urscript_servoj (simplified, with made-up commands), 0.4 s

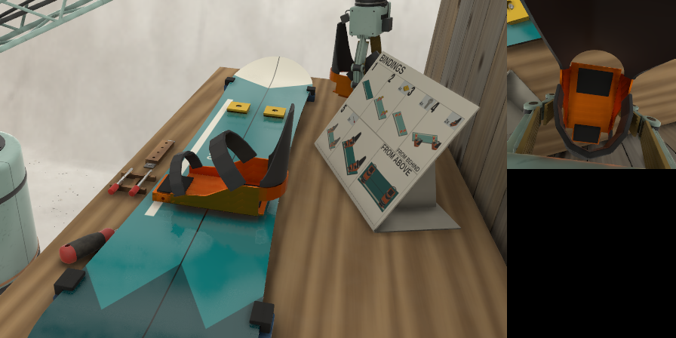R joints 54 61 44 -4 69 -118, 655 -898 82, 2 -13 -99, 91 -42 7, 123. Torso joints 20. Base. Camera -765 -720 483, 89 9 -46, 14 -99 7
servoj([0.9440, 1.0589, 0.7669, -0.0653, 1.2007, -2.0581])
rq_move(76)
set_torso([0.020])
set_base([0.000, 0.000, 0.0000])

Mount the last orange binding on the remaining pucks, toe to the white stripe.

servoj([0.9193, 1.0050, 0.8574, -0.0653, 1.1710, -1.6403])
rq_move(90)
set_base([0.000, 0.000, -0.0001])
